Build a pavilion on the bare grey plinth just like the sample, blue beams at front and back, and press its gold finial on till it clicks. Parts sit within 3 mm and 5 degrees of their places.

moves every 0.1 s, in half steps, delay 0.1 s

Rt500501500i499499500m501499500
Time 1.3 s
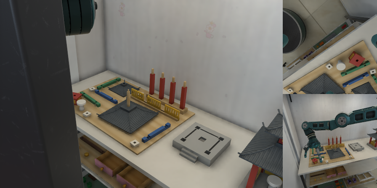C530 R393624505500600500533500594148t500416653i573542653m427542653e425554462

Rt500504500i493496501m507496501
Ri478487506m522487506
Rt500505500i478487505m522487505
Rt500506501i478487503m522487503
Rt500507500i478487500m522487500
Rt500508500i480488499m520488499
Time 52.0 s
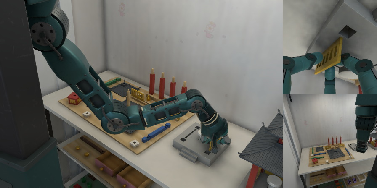C530 R569669455524586545421490561017t500477652i512507653m488507653e477630433

R499500502
R496500503
R496490503
R496472503
R492444512498496499500
R480426526494488499500
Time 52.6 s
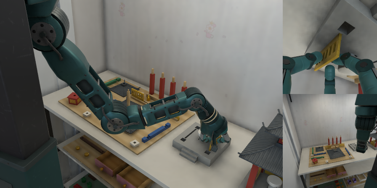C530 R568665456524586545421490561018t500477652i512507653m488507653e477630434

R465428547492478498500
R452442565489472499500
R443460574487468498500
R441472578486466497500
R441482578487464498500
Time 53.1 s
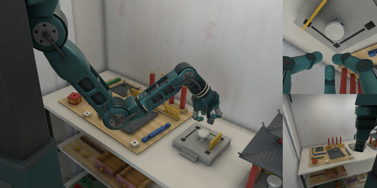C530 R556650471516590541409497542018t500477652i512507653m488507653e475630441

R442488576487464498500
R442494576487466498500
R441496578487466498500
R441498578488466496500
R441500578488466496500
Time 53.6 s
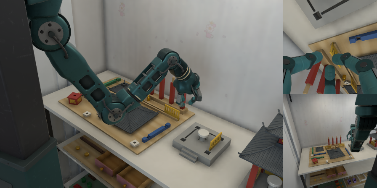C530 R542647490507594534401503514018t500477652i512507653m488507653e472631448

R440502575487466498500
R441502578487466498500
R441502578487466498500
R441500578488466496500
R442500576488466496500
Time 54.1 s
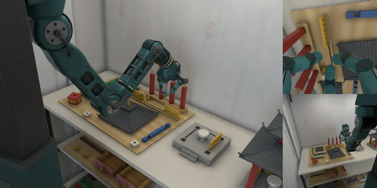C530 R525648510501597523402505481018t500477652i512507653m488507653e467630458

R441500578487466498500
R441500578487466498500
R441502578488466496500
R441504578488466496500
R439506577488468496500
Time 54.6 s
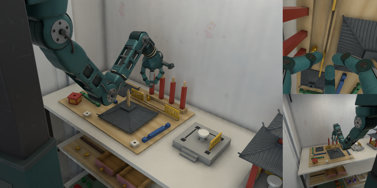C530 R507648533499600509415504447018t500477652i512507653m488507653e462625472

R441516573488468496500
R449526566490470497500
R468536542494482499500
R485540517497492501500
R496526503500498500500
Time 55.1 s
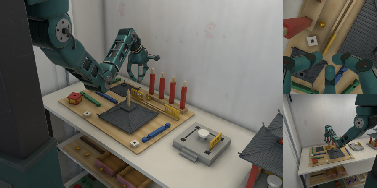C530 R495655549500600499430499429018t500477652i512507653m488507653e457621480

R500508500
hold
hold
Ri497498500m503498500
hold
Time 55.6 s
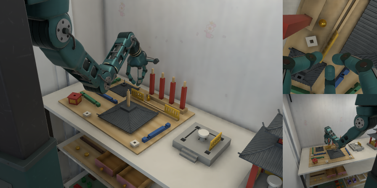C530 R494657549500600500430500428017t500477652i512507653m488507653e457621480

Ri496498500m503498500
Rm503498499
Ri498499499
hold
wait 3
R497516496
